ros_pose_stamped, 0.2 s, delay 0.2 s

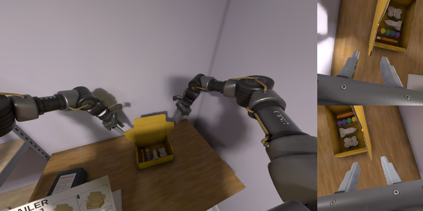R 633 -279 1062, 0 44 -90, 100 0 0, 45. L 633 74 1061, 0 -44 -90, -100 0 0, 45. Base. Camera 140 -23 1547, 79 -22 -57, -26 -97 0
right_pose: {position: {x: 0.6329, y: -0.2794, z: 1.0621}, orientation: {x: -0.690, y: -0.688, z: -0.159, w: 0.160}}
right_gripper: {position: 0.0453}
left_pose: {position: {x: 0.6329, y: 0.0742, z: 1.0611}, orientation: {x: 0.690, y: -0.689, z: 0.160, w: 0.156}}
left_gripper: {position: 0.0453}
base: {forward: 0.0000, left: 0.0000, turn_left: 0.000}

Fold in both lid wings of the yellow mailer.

right_pose: {position: {x: 0.6346, y: -0.2576, z: 1.0194}, orientation: {x: -0.687, y: -0.691, z: -0.159, w: 0.161}}
right_gripper: {position: 0.0323}
left_pose: {position: {x: 0.6337, y: 0.0535, z: 1.0188}, orientation: {x: 0.692, y: -0.686, z: 0.160, w: 0.157}}
left_gripper: {position: 0.0323}
base: {forward: 0.0001, left: 0.0000, turn_left: 0.000}
